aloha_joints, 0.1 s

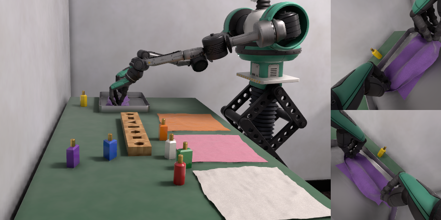R joints 43 22 -24 70 31 -61 4, 651 -223 49, 2 3 -100, 98 17 2, 0, tips 16 38 125, 21 51 126, 7 52 126, -12 47 121, -27 48 109. L joints 75 -10 -85 18 68 -35 13, 687 -38 26, 3 -2 -100, -94 35 -3, 0, tips 15 -42 124, 21 -48 125, 4 -51 127, -13 -46 122, -28 -49 109. Torso joints 288. Base. Camera 767 1431 370, -20 -95 -24, -98 19 5
[1.304, -0.170, -1.484, 0.310, 1.186, -0.618, 0.234, 0.00, 0.015, -0.042, 0.124, 0.021, -0.048, 0.125, 0.004, -0.051, 0.127, -0.013, -0.046, 0.122, -0.028, -0.049, 0.109, 0.749, 0.389, -0.419, 1.220, 0.549, -1.072, 0.067, 0.00, 0.016, 0.038, 0.125, 0.021, 0.051, 0.126, 0.007, 0.052, 0.126, -0.012, 0.047, 0.121, -0.027, 0.048, 0.109, 0.288, 0.000, 0.000, 0.000]

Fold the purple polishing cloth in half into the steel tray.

[1.316, -0.119, -1.488, 0.409, 1.144, -0.650, 0.301, 0.00, 0.020, -0.079, 0.102, 0.018, -0.027, 0.113, 0.005, -0.037, 0.119, -0.013, -0.047, 0.122, -0.028, -0.049, 0.109, 0.749, 0.390, -0.418, 1.220, 0.550, -1.072, 0.067, 0.00, 0.020, 0.080, 0.103, 0.019, 0.027, 0.114, 0.005, 0.039, 0.119, -0.012, 0.047, 0.121, -0.027, 0.048, 0.109, 0.288, 0.000, 0.000, 0.000]
